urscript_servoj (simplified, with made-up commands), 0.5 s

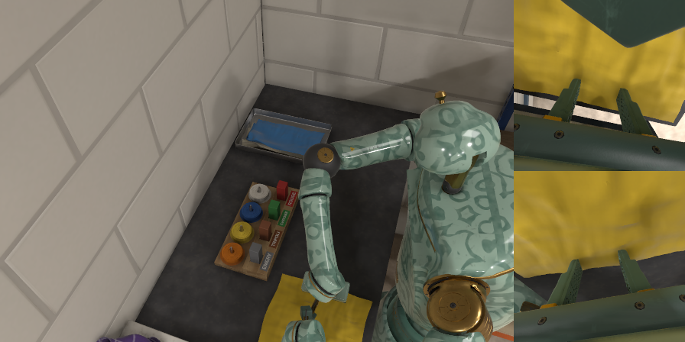R joints 108 -19 -109 85 138 -107 55, 347 86 824, -6 -34 -94, 99 -17 0, 50. L joints 76 71 -76 131 110 -100 -11, 389 282 822, -1 -7 -100, -98 18 -1, 50. Torso joints 226. Base. Camera 387 647 1987, 14 -63 -77, -99 -15 -5
right: servoj([1.8804, -0.3274, -1.9103, 1.4882, 2.4088, -1.8694, 0.9546])
right: rq_move(139)
left: servoj([1.3297, 1.2437, -1.3234, 2.2828, 1.9148, -1.7529, -0.1847])
left: rq_move(139)
set_torso([0.226])
set_base([0.000, 0.000, 0.0000])

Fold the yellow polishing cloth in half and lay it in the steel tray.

right: servoj([1.8547, -0.3303, -1.9250, 1.4766, 2.3801, -1.8566, 0.9451])
left: servoj([1.2948, 1.2455, -1.3284, 2.2766, 1.8604, -1.7116, -0.2006])
